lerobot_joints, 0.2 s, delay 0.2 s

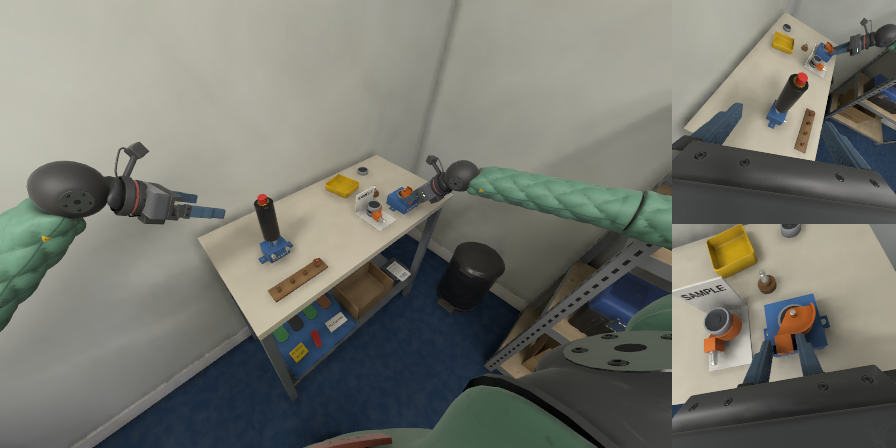R joints 29 80 -43 113 -111 40 12, 729 -511 867, 61 25 -76, 37 -93 0, 33. L joints 40 47 -32 132 -106 70 11, 643 113 1061, 36 -70 -62, -82 -56 14, 110. Torso joints 658. Base. Camera 137 -28 1422, 68 -23 -69, -32 -95 0
{"right_j1.pos": 28.9, "right_j2.pos": 80.2, "right_j3.pos": -43.2, "right_j4.pos": 112.6, "right_j5.pos": -111.4, "right_j6.pos": 39.9, "right_j7.pos": 11.8, "right_grip.pos": 30, "left_j1.pos": 39.7, "left_j2.pos": 47.2, "left_j3.pos": -31.5, "left_j4.pos": 132.3, "left_j5.pos": -106.4, "left_j6.pos": 70.5, "left_j7.pos": 11.3, "left_grip.pos": 100, "t1.pos": 658.2, "forward.pos": 0.0, "left.pos": 0.0, "turn_left.pos": 0.0}

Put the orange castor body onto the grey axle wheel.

{"right_j1.pos": 31.1, "right_j2.pos": 79.6, "right_j3.pos": -41.9, "right_j4.pos": 112.7, "right_j5.pos": -110.6, "right_j6.pos": 43.3, "right_j7.pos": 12.3, "right_grip.pos": 67, "left_j1.pos": 39.6, "left_j2.pos": 47.2, "left_j3.pos": -31.5, "left_j4.pos": 132.3, "left_j5.pos": -106.3, "left_j6.pos": 70.4, "left_j7.pos": 11.3, "left_grip.pos": 100, "t1.pos": 658.0, "forward.pos": 0.0, "left.pos": 0.0, "turn_left.pos": 0.0}
